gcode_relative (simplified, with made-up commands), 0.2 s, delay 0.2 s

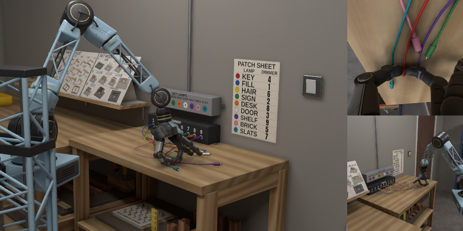R 469 -378 7, -6 -24 -97, 86 -50 7, 4, tips 0 -17 159, 30 127 155, 0 11 161, -30 126 156. Base. Camera -1297 -1089 573, 91 37 -19, 38 -93 1

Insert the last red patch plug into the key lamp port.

G91 G1 X-0.2 Y1.1 Z15.0 A0.0 B0.0 C0.0 S0.0
